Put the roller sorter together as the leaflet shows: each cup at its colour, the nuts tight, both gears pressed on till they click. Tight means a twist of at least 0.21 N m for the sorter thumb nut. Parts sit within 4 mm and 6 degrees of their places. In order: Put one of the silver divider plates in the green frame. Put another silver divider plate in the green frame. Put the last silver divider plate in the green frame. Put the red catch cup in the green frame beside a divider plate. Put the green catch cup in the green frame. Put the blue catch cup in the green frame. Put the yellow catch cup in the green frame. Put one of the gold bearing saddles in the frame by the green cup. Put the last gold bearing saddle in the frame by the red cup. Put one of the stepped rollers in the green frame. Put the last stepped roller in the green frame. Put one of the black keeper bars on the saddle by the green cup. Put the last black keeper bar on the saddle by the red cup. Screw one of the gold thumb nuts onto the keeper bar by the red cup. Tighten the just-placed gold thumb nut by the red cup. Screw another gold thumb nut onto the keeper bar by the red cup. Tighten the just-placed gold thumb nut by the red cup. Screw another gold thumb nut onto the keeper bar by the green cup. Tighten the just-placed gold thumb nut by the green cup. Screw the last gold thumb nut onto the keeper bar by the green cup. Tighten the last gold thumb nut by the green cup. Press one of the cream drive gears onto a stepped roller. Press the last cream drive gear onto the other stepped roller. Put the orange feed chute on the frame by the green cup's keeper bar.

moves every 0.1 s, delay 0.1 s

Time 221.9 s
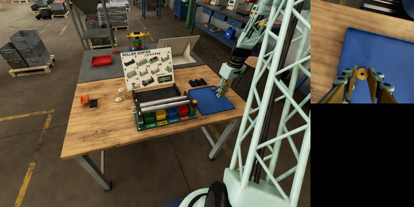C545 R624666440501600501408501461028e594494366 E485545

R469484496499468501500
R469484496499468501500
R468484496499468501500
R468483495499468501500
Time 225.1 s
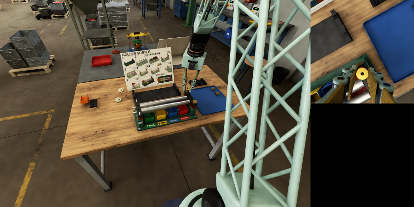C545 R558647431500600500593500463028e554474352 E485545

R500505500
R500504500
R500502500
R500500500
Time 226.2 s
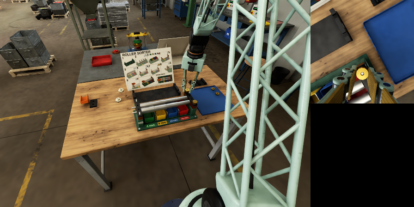C545 R558648431500600500593500463028e554474353 E485545

R500500500500530500500
R500500500500536500500
R500500500500538500500
R500500500500538500500
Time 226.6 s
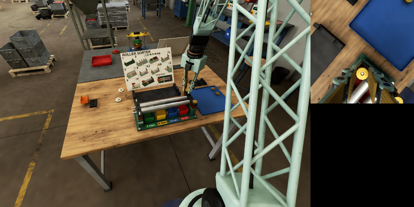C545 R558648431500600500568500427028e554474353 E485545

R501500500500538500500
R501500500500539500500
R501500500500539500500
R500500500500539500500
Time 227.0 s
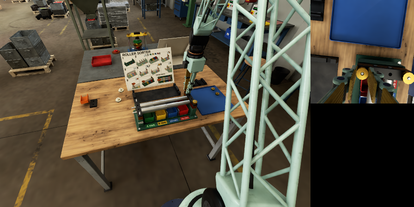C545 R558648431500600500508500400028e554474354 E485545

R500500499500539500500
R501500499500538500500
R501500499500538500500
R501500499500539500500
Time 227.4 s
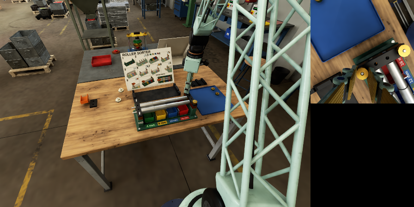C545 R558648431500600500457500410028e554474353 E485545

R500500499500539500500
R500500499500539500500
R500500499500539500500
R501500499500539500500
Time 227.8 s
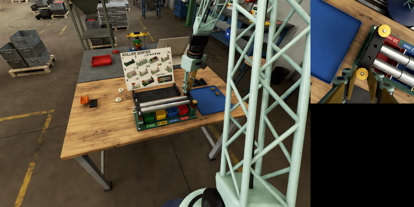C545 R558648431500600500410500457028e554474353 E485545

R500500499500538500500
R500500499500538500500
R500500499500539500500
R500500499500539500500
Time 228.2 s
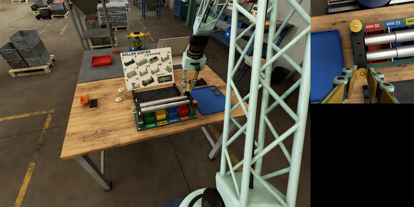C545 R558648431500600500400500508028e554475353 E485545

R500500499500539500500
R500500499500539500500
R500500499500538500500
R500500499500538500500
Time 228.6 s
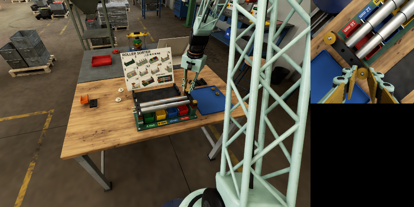C545 R558648431500600500428500569028e554475353 E485545

R500500499500539500500
R499500499500539500500
R499500499500539500500
R499500499500539500500
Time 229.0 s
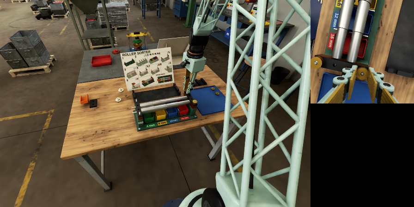C545 R558649431501600500480500598028e554475354 E485545

R500500499500539500500
R500500499500538500500
R499500500500539500500
R499500500500539500500
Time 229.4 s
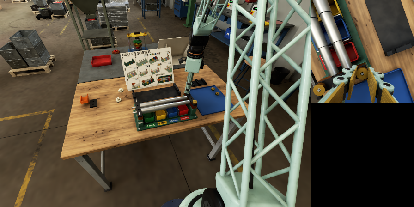C545 R558649431501600500532500595028e554475354 E485545

R499500500500538500500
R500500500500539500500
R500500500500539500500
R500500500500537500511
